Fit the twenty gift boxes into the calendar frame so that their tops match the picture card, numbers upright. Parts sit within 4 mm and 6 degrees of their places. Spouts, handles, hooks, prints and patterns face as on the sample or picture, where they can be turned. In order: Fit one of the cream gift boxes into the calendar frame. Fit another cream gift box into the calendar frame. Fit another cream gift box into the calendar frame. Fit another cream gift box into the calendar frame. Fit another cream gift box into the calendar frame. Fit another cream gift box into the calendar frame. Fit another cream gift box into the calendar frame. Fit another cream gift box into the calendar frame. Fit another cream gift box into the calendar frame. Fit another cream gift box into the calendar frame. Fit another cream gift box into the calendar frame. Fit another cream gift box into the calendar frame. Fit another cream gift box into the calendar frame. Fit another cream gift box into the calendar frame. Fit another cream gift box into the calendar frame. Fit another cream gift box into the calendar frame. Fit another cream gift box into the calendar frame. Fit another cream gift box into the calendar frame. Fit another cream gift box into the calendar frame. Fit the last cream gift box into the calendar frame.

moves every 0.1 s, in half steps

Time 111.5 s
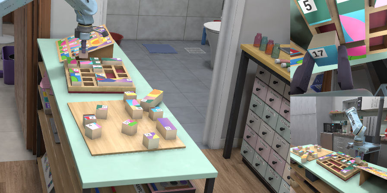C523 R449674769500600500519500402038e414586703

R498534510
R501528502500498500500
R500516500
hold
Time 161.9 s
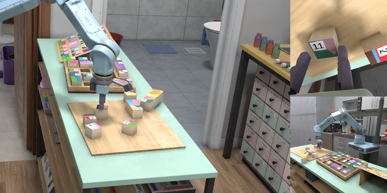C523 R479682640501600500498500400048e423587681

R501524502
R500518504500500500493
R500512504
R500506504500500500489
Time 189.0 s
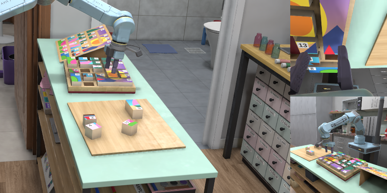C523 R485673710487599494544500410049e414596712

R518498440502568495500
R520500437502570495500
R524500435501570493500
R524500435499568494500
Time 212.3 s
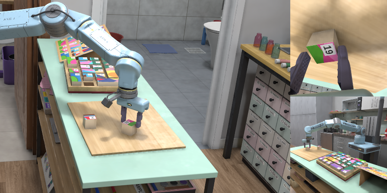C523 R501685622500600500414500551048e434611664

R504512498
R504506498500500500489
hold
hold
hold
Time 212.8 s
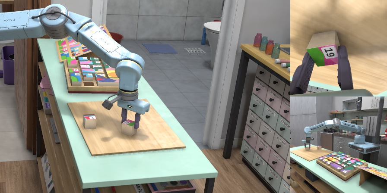C523 R501686622500600500414500551039e434613663

R500500500500500500494
hold
R500498500
R500492500
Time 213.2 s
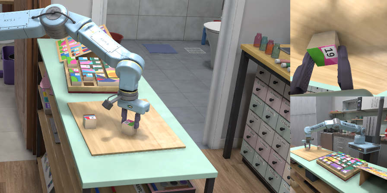C523 R501686622500600500414500551038e434613663

R500480500
R500458500
R500438500
R497438508500492500500
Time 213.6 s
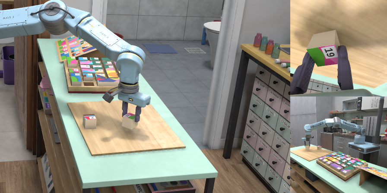C523 R501677622501600500414500551038e433608663

R491452518500482500500
R482474540500464500500
R473490560500448500500
R468496576500436500500
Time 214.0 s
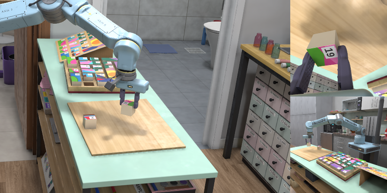C523 R498671631501600501404500527038e430600672

R463498580500428500500
R462500583500424500500
R463500585498424501500
R461500585498424501500
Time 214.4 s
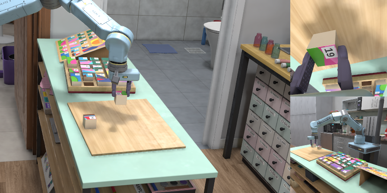C523 R489671649500600500404500472038e423592687

R461500585500424500500
R462500583500424500500
R461498585500422500500
R463498585500424500500e460476551
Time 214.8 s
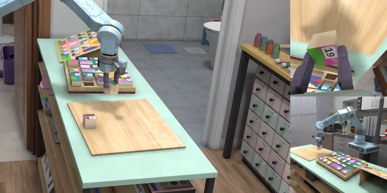C523 R481671667500600500435500424038e415584700

R462500583501424502500
R463500585501422502500
R464500582500424500500
R463500585500424500500
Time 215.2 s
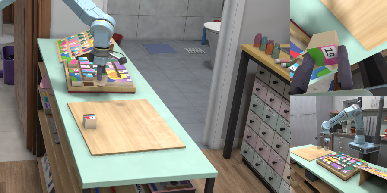C523 R472671685500600500488500401038e406579709

R463500585500424500500
R463498585500422500500
R463500585500424500500
R463500585500426500500
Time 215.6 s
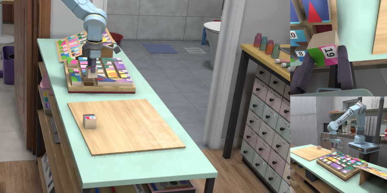C523 R464671704500600500545500411038e397575715

R463500585500424500500
R463500585501424502500
R465500584501426502500
R465500584500426500500
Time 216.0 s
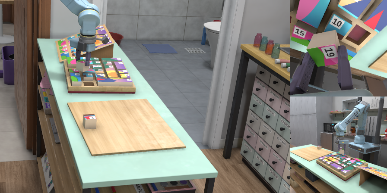C523 R456671723500600500586500450038e390572720

R463500585500424500500
R464500582500428500500
R468500576500432500500
R472508561500446500500
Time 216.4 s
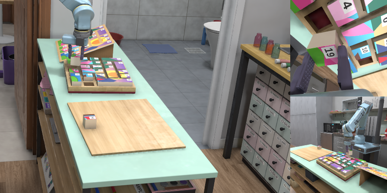C523 R448671740500600500600500503038e385571723

R482520540501464502500
R491532522501480502500
R499536507
R500528500
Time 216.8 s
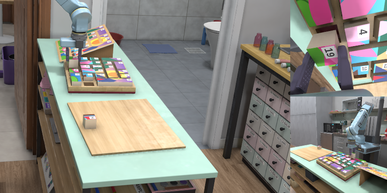C523 R445677746500600500598500521038e385574726

R500516500500500500500
hold
R500502500
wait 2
R499502498
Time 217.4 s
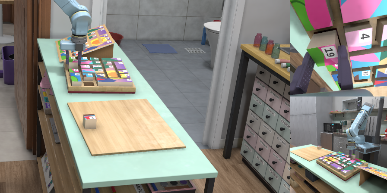C523 R445679746500600500598500521038e386576727

R499504498
R500506500
R500508500
R500508500
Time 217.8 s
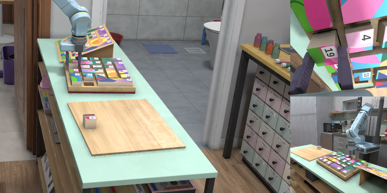C523 R445681746500600500598500521038e387576727

R502508499
R502510499
R500510500
R500510500
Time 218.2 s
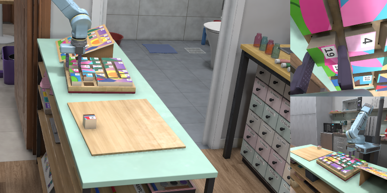C523 R445683746500600500598500521038e387578727

R500510500
R500510500
R500510500
R500508500500500500510
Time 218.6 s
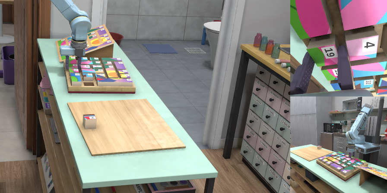C523 R445685746500600500598500521038e388579728

hold
hold
hold
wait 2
R500492500
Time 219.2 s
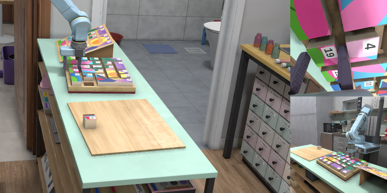C523 R445685746500600500598500521048e388579728

R500482500
R502462495
R504448485
R508450463500498500500
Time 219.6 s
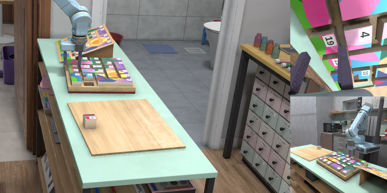C523 R446678745500600500598500521048e386575726

R516466437
R522482409500498500500
R526494394
R527500387500498500500
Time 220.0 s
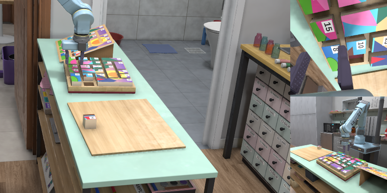C523 R450673726500600500597500522048e390569716

R528500384500496500500
R527500382
R528500384500498500500
R529500386500496500500
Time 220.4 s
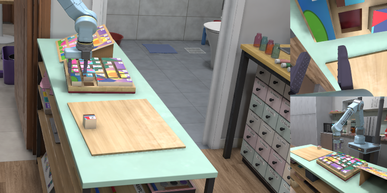C523 R457673701500600501597500525048e397566703

R528500384
R528500384497498499500
R529500386497498499500
R529500386500496500500
